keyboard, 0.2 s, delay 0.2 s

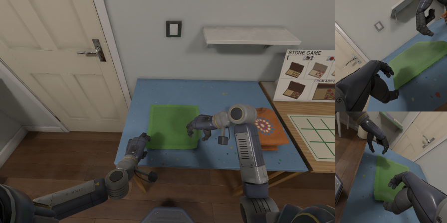R 136 571 334, 0 100 0, -89 0 46, 43, tips 15 18 124, 24 76 126, 6 76 125, -10 40 66, -21 39 60. L -99 615 306, 14 88 45, -12 47 -88, 44, tips 15 -17 124, 24 -76 125, 7 -76 125, -10 -40 66, -22 -40 59. Base. Camera 1460, 0 77 64, 100 0 0

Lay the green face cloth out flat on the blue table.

R> d3 r4 s3 e6 L> r7 k3 j1
